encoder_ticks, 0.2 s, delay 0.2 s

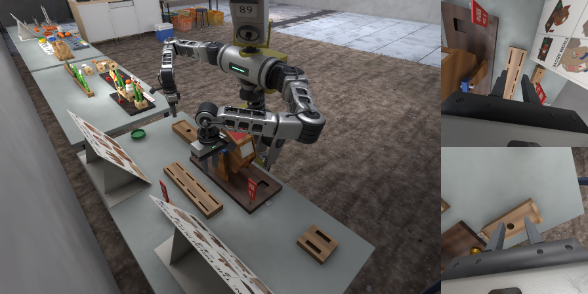R joints 81 79 -94 134 80 -82 -104, 300 -286 152, 0 1 -100, -34 -94 -1, 40. L joints 87 49 -81 96 90 -97 -44, 466 235 235, -1 -1 -100, 100 -2 -1, 31. Torso joints 445. Base. Camera 818 706 800, -50 -59 -63, -76 65 -1
2966,2951,980,3576,2956,1119,860,40,3039,2606,1123,3145,3072,949,1552,31,445,0,0,2048

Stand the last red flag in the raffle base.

2965,2957,982,3572,2956,1118,850,40,3062,2372,1122,2858,3040,939,1497,31,445,0,0,2048
